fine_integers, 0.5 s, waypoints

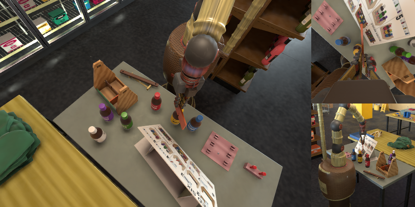R 499 167 276, 4 4 -100, 76 -65 1, 5. Base. Camera 795 222 812, -39 -22 -89, -60 79 6
49914,16700,27627,-28404,-13029,-801,472,0,0,0

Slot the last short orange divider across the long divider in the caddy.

49175,-3351,31871,-30613,-6970,-1218,0,-2,-11,-1
